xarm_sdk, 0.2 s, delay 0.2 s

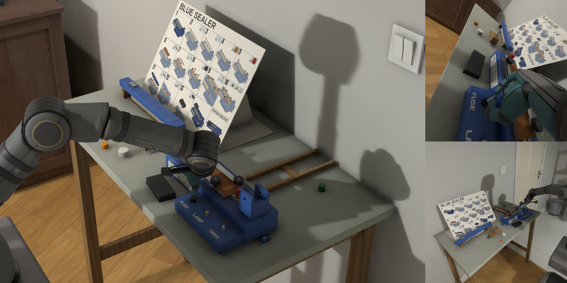R 540 -64 56, -3 2 -100, 49 87 0, 7, tips 15 25 90, 15 53 91, 5 36 58. Base. Camera -109 -1179 1018, 45 71 -54, 85 -53 0
arm.set_servo_cartesian([540.3, -63.6, 56.0, 179.8, -2.3, 150.9])
arm.set_gripper_position(75)
arm.move_thumb(14.9, 25.1, 90.1)
arm.move_index(15.0, 53.2, 91.5)
arm.move_middle(5.4, 36.4, 57.8)
base.move(0.0, 0.0, 0.0)

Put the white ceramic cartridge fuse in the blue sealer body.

arm.set_servo_cartesian([540.3, -63.4, 59.2, 179.8, -2.2, 150.9])
arm.set_gripper_position(79)
arm.move_thumb(15.0, 24.9, 90.2)
arm.move_index(14.9, 53.7, 91.4)
arm.move_middle(5.4, 36.4, 61.8)
